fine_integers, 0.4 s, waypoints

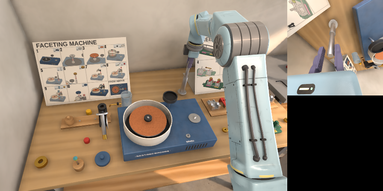R -22 -612 198, 0 0 -100, 27 96 0, 27. Base. Camera 344 29 690, -16 -69 -71, -98 19 4
-2246,-61247,19844,4247,31079,-22,2700,0,0,0

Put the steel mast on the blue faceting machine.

-2260,-61465,18954,4244,31087,-59,800,10,-1,3
